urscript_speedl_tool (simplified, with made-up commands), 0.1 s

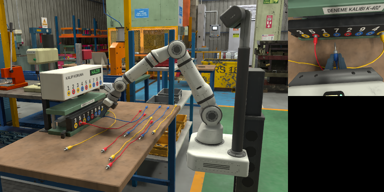R -255 439 1465, -52 84 14, 27 0 96, 14. Base. Camera 1381, 0 22 98, 100 1 0

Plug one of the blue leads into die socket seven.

speedl(in_tool([0.024, 0.009, 0.124, -0.07, 0.00, 0.09]), a=5)
rq_move(255)
set_base([0.000, 0.000, 0.00])
